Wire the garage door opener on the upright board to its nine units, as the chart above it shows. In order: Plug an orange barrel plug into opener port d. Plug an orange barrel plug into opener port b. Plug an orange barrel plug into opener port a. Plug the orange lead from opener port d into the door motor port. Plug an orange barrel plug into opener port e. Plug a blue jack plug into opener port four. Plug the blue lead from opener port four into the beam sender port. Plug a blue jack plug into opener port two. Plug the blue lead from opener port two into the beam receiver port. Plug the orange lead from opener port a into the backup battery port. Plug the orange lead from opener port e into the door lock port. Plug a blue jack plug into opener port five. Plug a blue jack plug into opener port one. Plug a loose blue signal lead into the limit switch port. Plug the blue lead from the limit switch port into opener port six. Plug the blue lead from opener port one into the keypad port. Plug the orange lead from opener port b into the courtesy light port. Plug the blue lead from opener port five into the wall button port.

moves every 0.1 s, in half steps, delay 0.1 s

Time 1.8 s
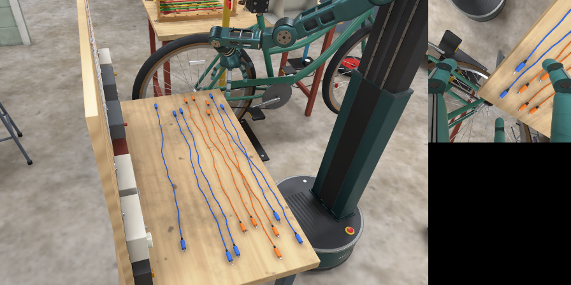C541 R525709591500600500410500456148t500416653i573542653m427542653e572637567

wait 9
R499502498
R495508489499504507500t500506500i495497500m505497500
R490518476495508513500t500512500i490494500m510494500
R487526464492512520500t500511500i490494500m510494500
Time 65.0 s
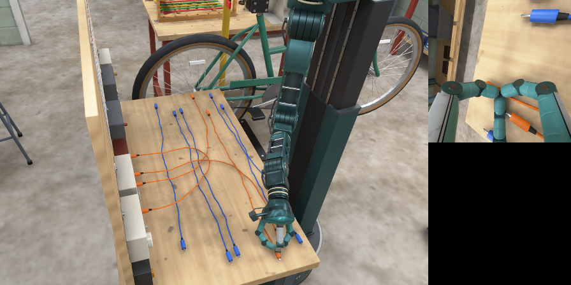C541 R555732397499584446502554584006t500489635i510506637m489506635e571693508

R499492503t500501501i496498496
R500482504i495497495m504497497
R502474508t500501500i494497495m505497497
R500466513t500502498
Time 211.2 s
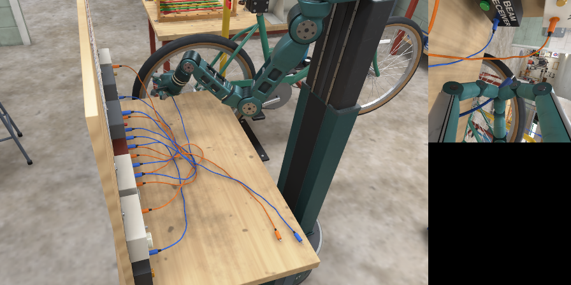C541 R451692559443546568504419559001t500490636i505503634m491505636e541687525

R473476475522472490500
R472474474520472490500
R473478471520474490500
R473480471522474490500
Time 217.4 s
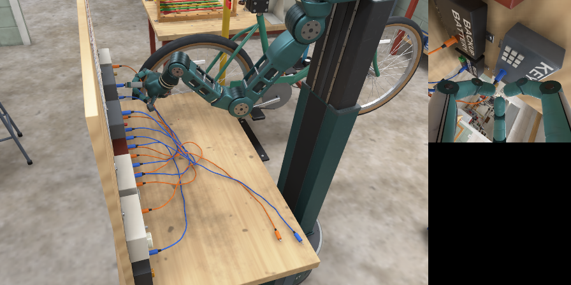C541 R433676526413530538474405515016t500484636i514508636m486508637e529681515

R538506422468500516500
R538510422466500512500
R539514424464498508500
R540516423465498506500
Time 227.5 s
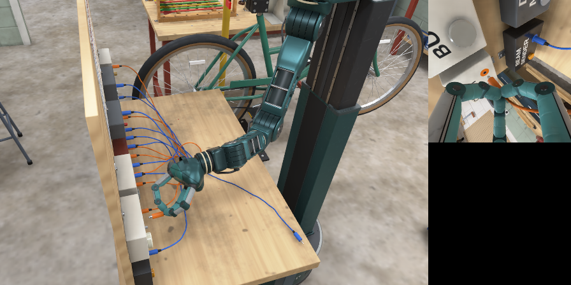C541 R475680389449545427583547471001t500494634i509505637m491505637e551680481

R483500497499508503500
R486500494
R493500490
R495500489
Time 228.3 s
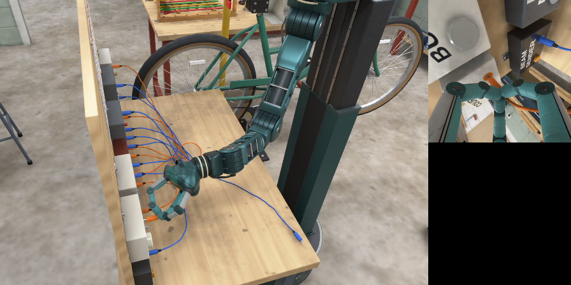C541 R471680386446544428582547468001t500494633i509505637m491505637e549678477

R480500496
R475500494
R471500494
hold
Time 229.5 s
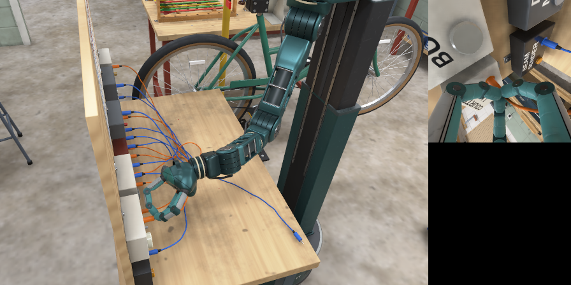C541 R469681386446544428582547467001t500494634i509505637m491505637e548677477

hold
hold
hold
R505500502
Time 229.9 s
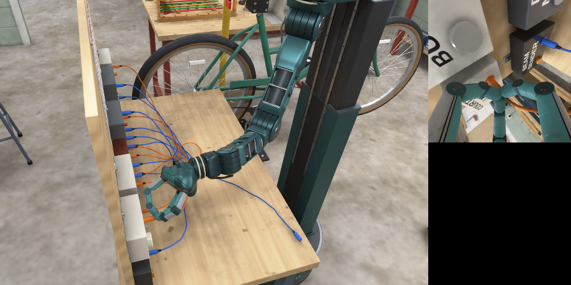C541 R470680386446544428582547467001t500494634i509505637m491505637e549677477

Rt500506496i486492489
Rt500502498i491495492m510494492
Rt500495501i499499497m501499497
Rt500490502i505503499m495503499
Ri506503499m494503499
Rm494503500
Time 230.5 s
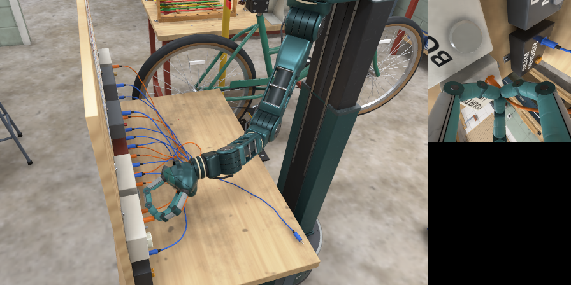C541 R470681386446544428582547467005t500489635i510506636m490506636e549677477

Rt500498501m498501501
hold
hold
hold
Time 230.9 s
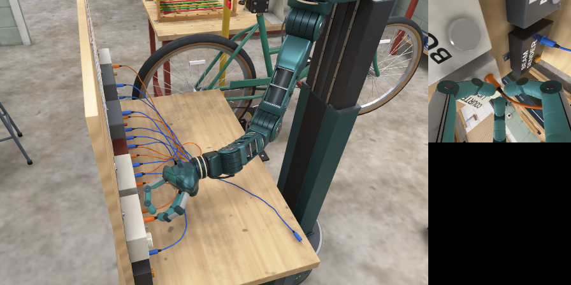C541 R470680386446544428582548468016t500484636i515508636m486508637e549677477

R503498501
R508496503
R516494506
R527494509499498503500
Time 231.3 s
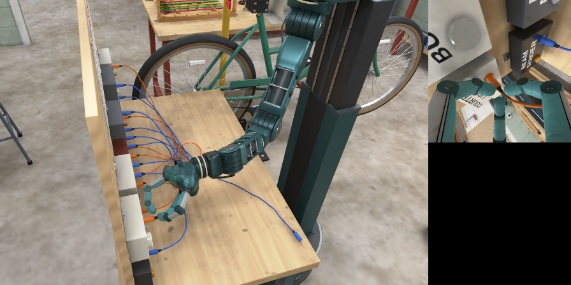C541 R471680386446544428582548467016t500484637i515508636m486508637e549678477

R540496514498496505500
R552502520500488513500
R560508522501480521500
R563512525501474526500i499500501
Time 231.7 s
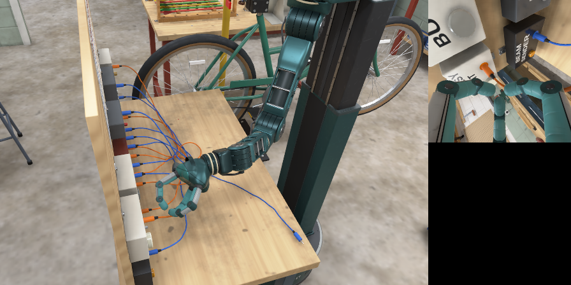C541 R479680389447541426581552471016t500484637i515508636m486508637e554682483

R566516526504472527500
R567520528506474526500
R566520526507474523500
R568522525509472522500
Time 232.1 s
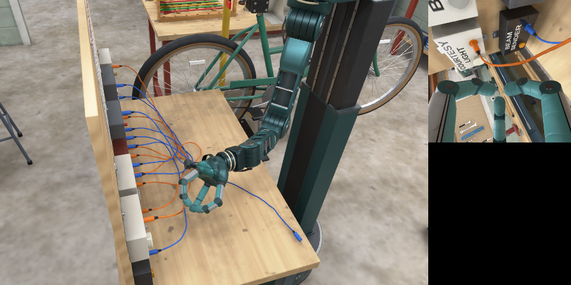C541 R494683395455534417573568488016t500484637i514508637m486508637e563690497

R569524527510470522500
R567526528510470522500
R566526526511472519500
R566528526513472518500
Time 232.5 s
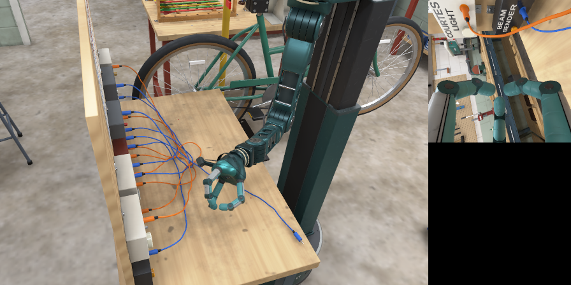C541 R509688401468534411560579508016t500484637i514508637m486508637e569693511

R568526525513470518500
R565528524513470518500
R564528522515470517500
R564530522516470515500
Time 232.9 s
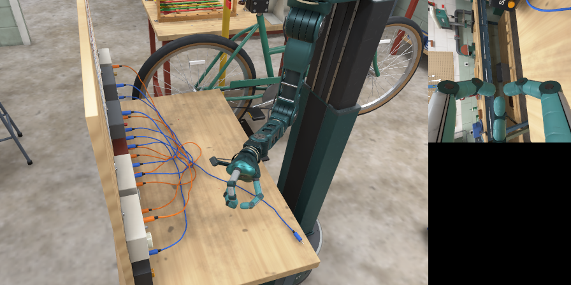C541 R525694406482539410545585528016t500484637i514508637m486508637e575694521

R562530523518470514500
R560530522518470514500
R559530521518470514500
R558530519518468514500
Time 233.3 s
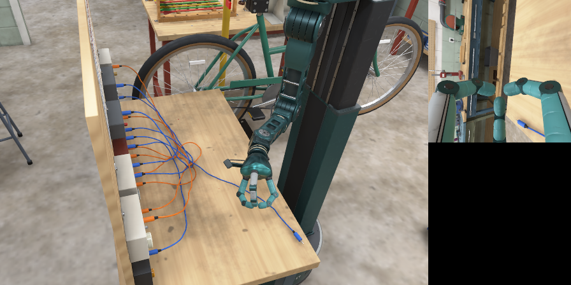C541 R539701412497549413526584547016t500484637i514508637m486508637e578694527

R557530517517468512500
R552528515517470512500
R551528513517470512500
R549530514519470511500
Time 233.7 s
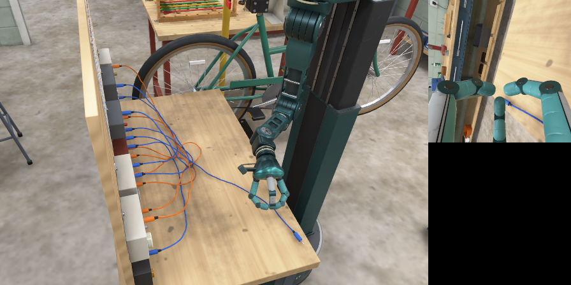C541 R552708416510561421505579561016t500484637i514508637m486508637e579694529

R545530511519470511500
R540528510520470513500
R539528508520470513500
R536528505519470511500
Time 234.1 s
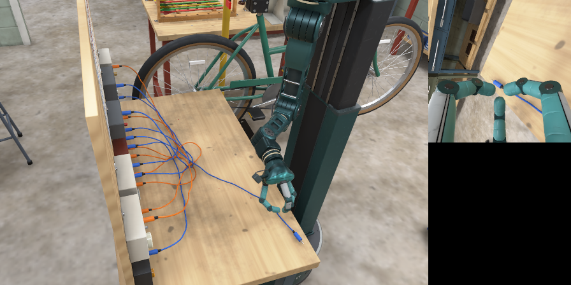C541 R562715419520572434483569570016t500484637i514508637m486508637e578694527

R530526501519472511500
R521526499517476507500
R514524498512484506500
R508514498506492504500
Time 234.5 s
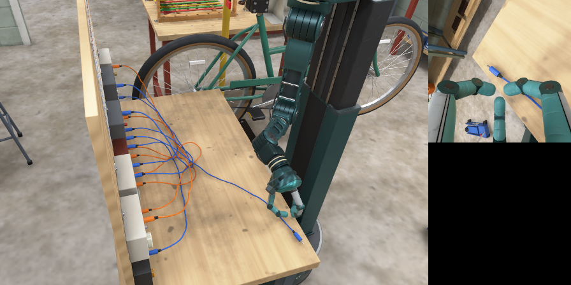C541 R569721420526582449463557573016t500484637i514508637m486508637e575694522

hold
hold
R506510480
R510522462500502500500
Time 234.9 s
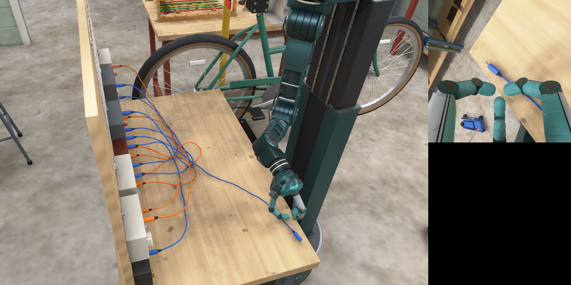C541 R570723420526584452459554573016t500484637i514508637m486508637e574694520

R510528462
R508530471500502500500
R506526484
R502520495t500503500i497498500m503498500
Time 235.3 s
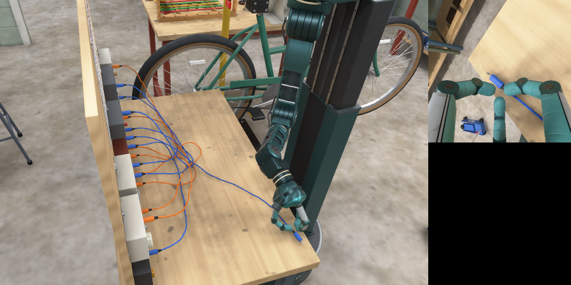C541 R572729413526584453460554574016t500484637i514508637m486508637e573694515

R500512500t500505500i495497500m505497500
R500506500t500505500
R500504500t500505500i495497500m505497500
R500506500t500499500i495497499m501500499
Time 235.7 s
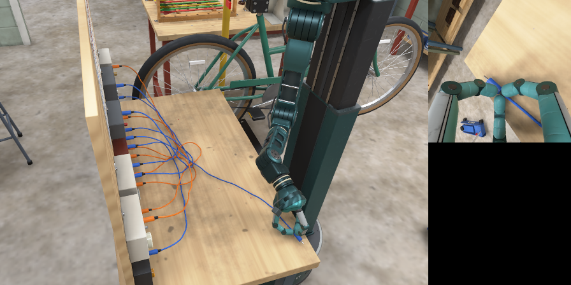C541 R573732412526584452460554574007t500488637i510506637m489506637e573694515

Rt500502498i495497495m506497495
hold
R502506499
Ri495497496
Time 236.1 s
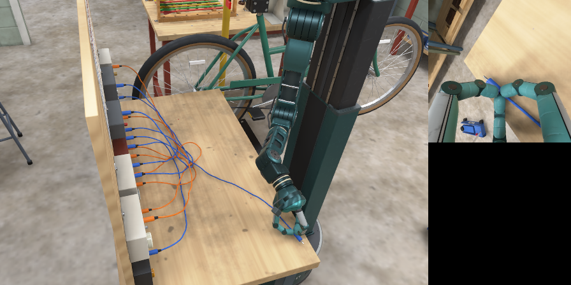C541 R572732412526584452460555574006t500489635i509505637m490506637e573694515

R501498502t500502500i494497495m507496495
R499492503i493496494
R497482504t500502500i492496494m508495494
R496474506t500503499i491495493m509495493
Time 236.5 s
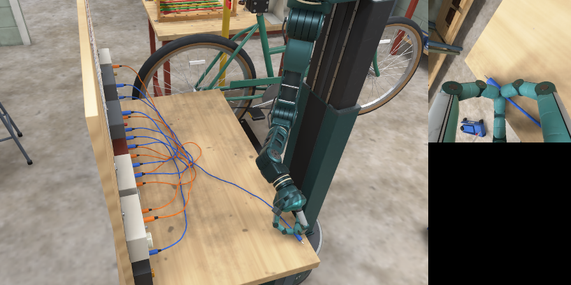C541 R572731412526584452460554574005t500490635i509505637m490506637e573694515

R494466512t500504497m509495493
R494464514t500505497i490494492m510494492
R493468512
R495476509t500503499i489494492m511494492
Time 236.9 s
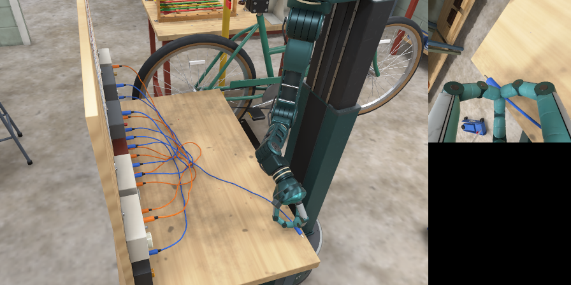C541 R571725414526584452460554574002t500493633i509505636m491505636e573694516

R497486504t500503498i488493491m512493491
Rt500504498
Ri487492489m513492489
Rt500505497i486492489m514492489
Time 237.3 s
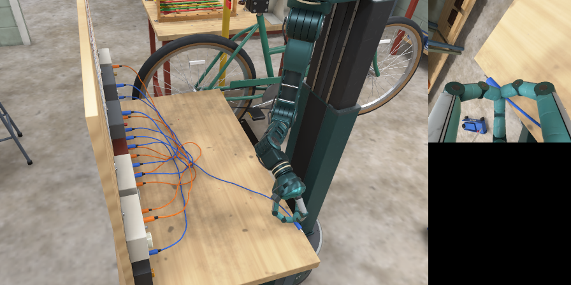C541 R571721415526584452460554574001t500494633i509505637m491505637e573694516

R500498500499502498500
R495492503494506496500
R487484504486512494500t500505497
R478480504482518491500
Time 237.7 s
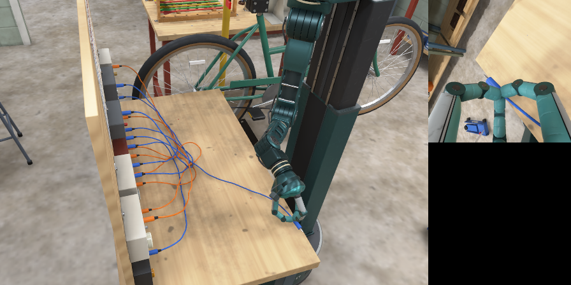C541 R570720415526582449463558573001t500494633i509505637m491505637e573694517

R470480508480524490500
R463478507479526488500
R461478506480528490500i485492488
R457478507480530490500
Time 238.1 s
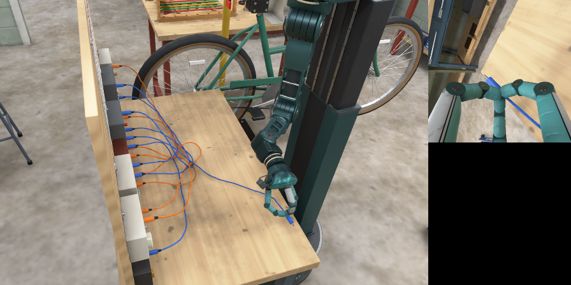C541 R563715416522571433482571568001t500494633i509505637m491505637e577694525

R453478509480530490500
R449476509482530491500
R448476507485532492500m515492488
R446476508485532492500
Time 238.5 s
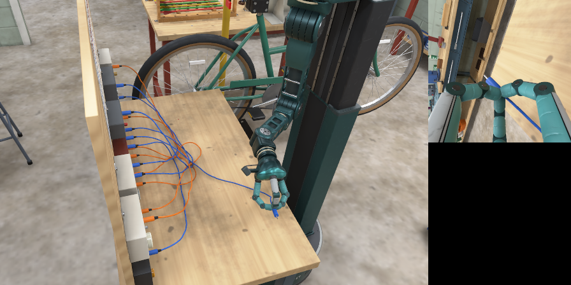C541 R552709418510559420503580559001t500494633i509505637m491505637e580694530

R444476507484532490500
R442476508484532490500
R439474507485532492500
R437474508487532491500
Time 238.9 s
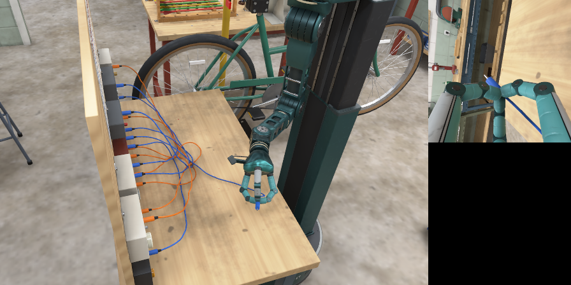C541 R538704419494549413522586547001t500494633i509505637m491505637e582693532

R435472507489532490500
R433472508488534488500
R432472506488534488500
R430472507489532487500
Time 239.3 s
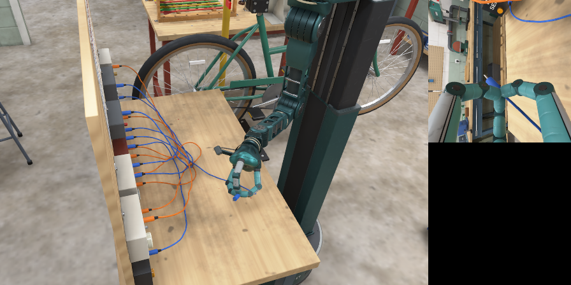C541 R523698421476542413540586531001t500494633i509505637m491505637e582693531

R427468506489532487500
R424468508490532485500
R423470506491532482500
R423470506493530481500
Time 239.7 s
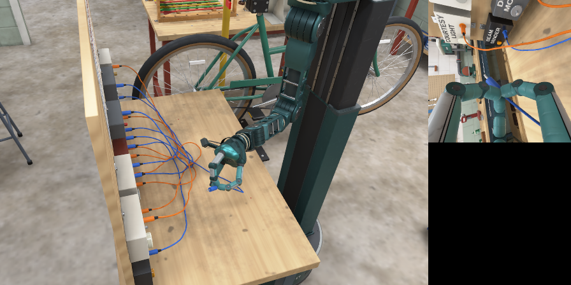C541 R506691422460539417555583513001t500494633i509505637m491505637e578694526

R421470507492528479500
R419470508494528478500
R417472507495526476500
R416472505496524473500
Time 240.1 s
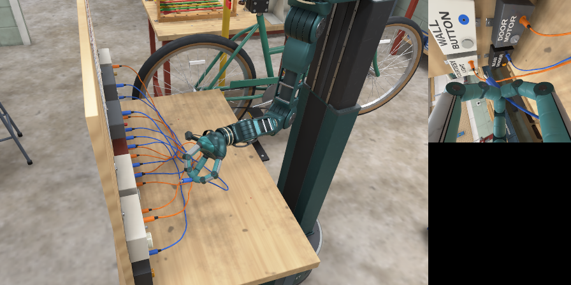C541 R489685423450543425568573496001t500494633i509505637m491505637e571694516

R418474504500522471500
R423480502501516470500
R434486501502512472500
R451490499503508479500
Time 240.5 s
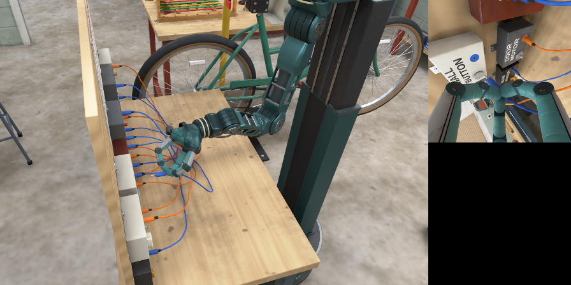C541 R471681424451553431581556485001t500494633i509505637m491505637e557691503

R469494500504502485500
R484498499
hold
R501500502500502500500
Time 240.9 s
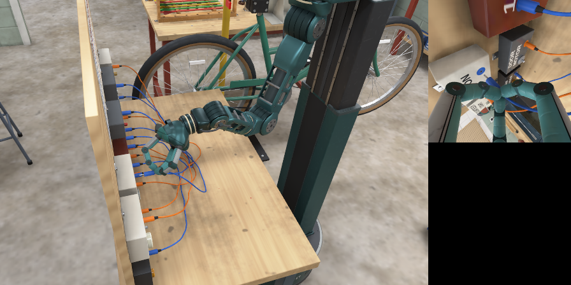C541 R465680424455559433586549485001t500494633i509505637m491505637e549687498

hold
hold
R491502495
R483502493
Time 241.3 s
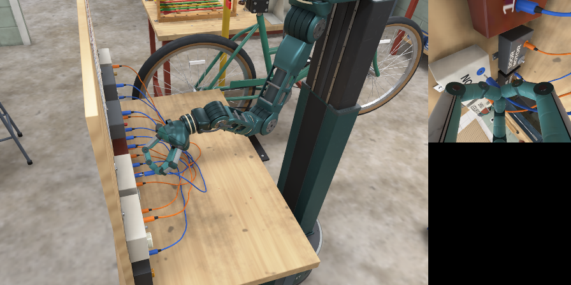C541 R465680424454559434586548484001t500494633i509505637m491505637e549687498

R485502492
R490502489
R497500488
R497502490
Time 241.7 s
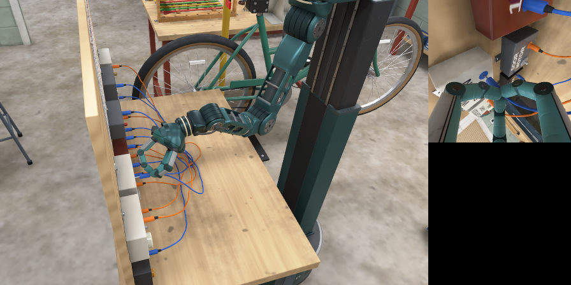C541 R462681421454559434586549484001t500494633i509505637m491505637e547686496

R494502492
R489500496t500506497
R483498497
R476498496
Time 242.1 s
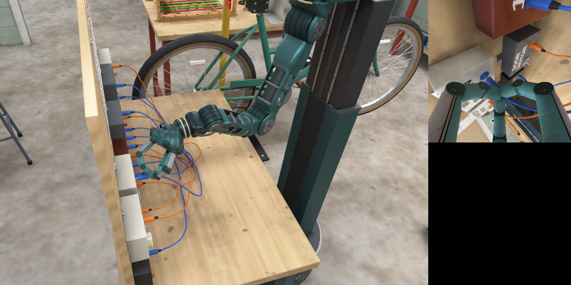C541 R461681420454559434586548484001t500494633i509505637m491505638e546685495

R472500493t500506496
R471500494500500500500
R474502492
R482502495
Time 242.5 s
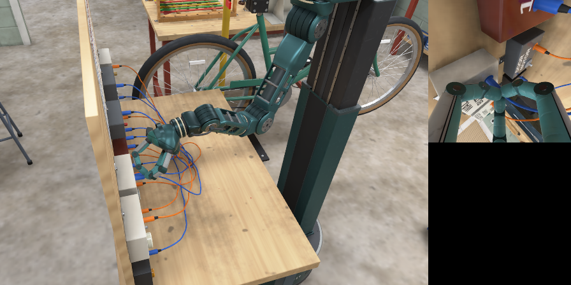C541 R459680420455560434586548484001t500494633i509505637m491505637e544684494

R489502496
R497502499
R503502501
R508502503
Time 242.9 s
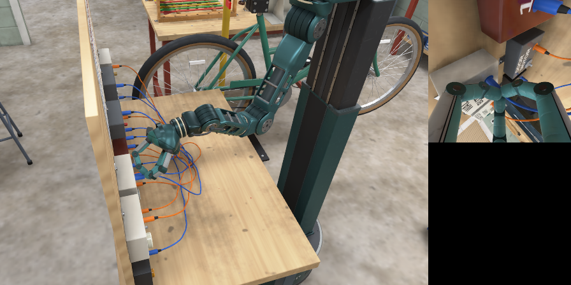C541 R459680420454559434586548484001t500494633i509505637m491505638e544684494

hold
hold
Ri485491487
R505500502m515491487
hold
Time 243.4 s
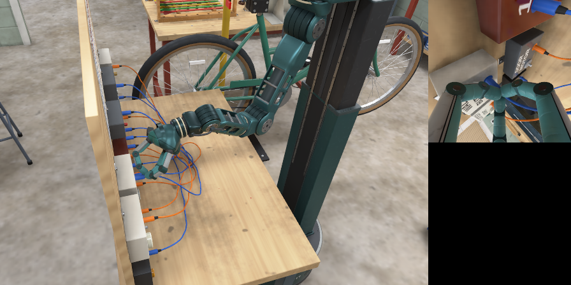C541 R459681420454559434586548484000t500494634i508505638m491505638e545684495

Rt500500498i491495491m509495491
Rt500490502i503501496m497501496
Rt500484503i511506499m489506499
Rt500485503i512507500m488507500
Rt500490501
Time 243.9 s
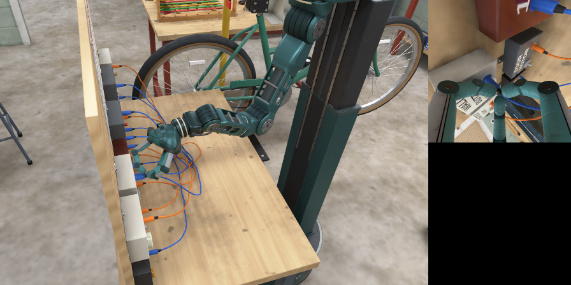C541 R460681420454559434586548484017t500482636i514508635m486508636e545685495

Rt500497500m496502500
Ri501501500
hold
hold
R502500499
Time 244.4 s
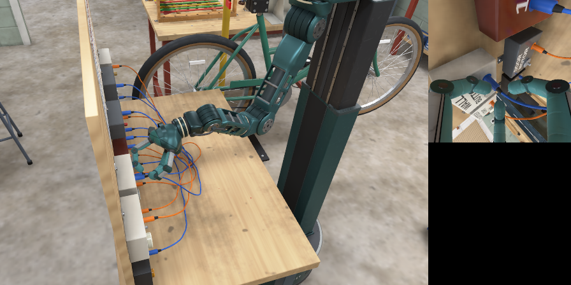C541 R460681420454559434586548484030t500477636i520512636m480512636e545685495

R507496501
R513494505
R524490508
R537486513
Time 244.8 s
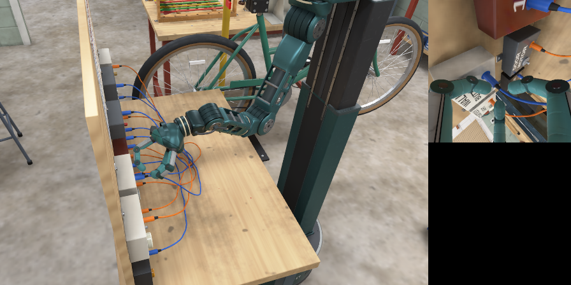C541 R462680421454559434586548484030t500477636i520512636m480512636e546685495

R551480522497498504500
R562478528494494510500
R576476537486490518500
R585476543482488522500
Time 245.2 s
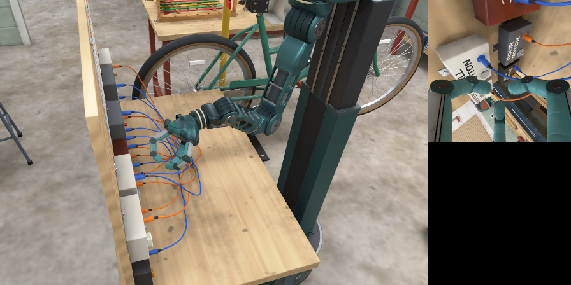C541 R474675426453554430584552485030t500477636i520512636m480512636e553689500

R589476546482486522500
R590478548482484522500
R587480547484484521500
R583482544486486518500
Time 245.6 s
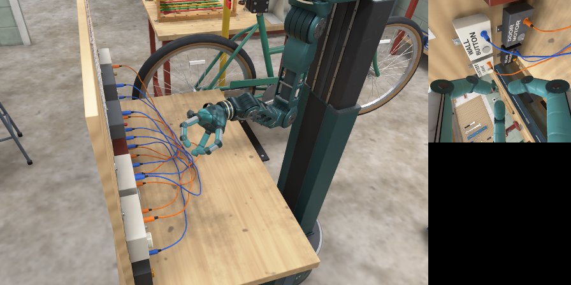C541 R494670437454536419576564485030t500477636i520512636m480512636e571694518

R571484532490490511500
R554488520
R529496508498498501500
R507500501
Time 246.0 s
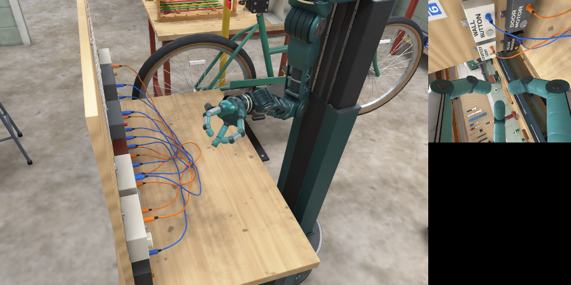C541 R508666443456528415572568485030t500477636i520512636m480512636e585693532

hold
hold
hold
hold
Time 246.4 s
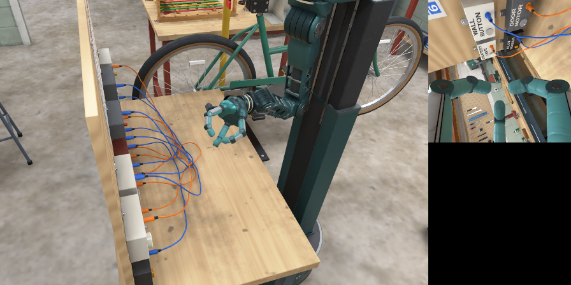C541 R508666443456528415572568485030t500477636i520512636m480512636e585693533

hold
hold
hold
hold
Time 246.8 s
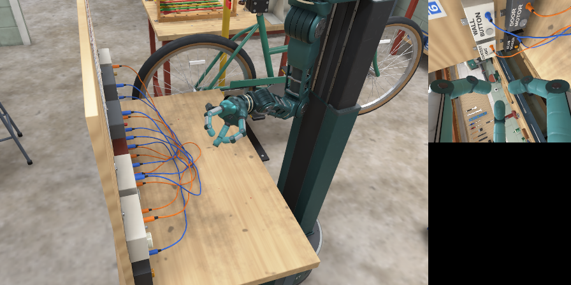C541 R508666443456528415572568485030t500477636i520512636m480512636e585693533

hold
hold
hold
hold
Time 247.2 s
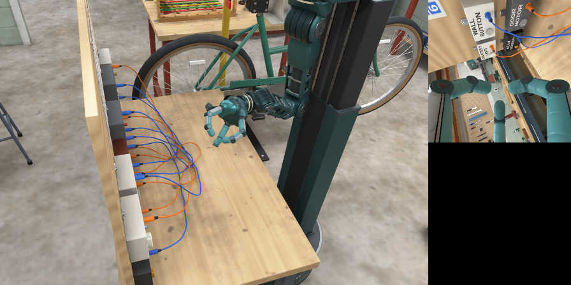C541 R508666443456528415572568485030t500477636i520512636m480512636e585693533

done
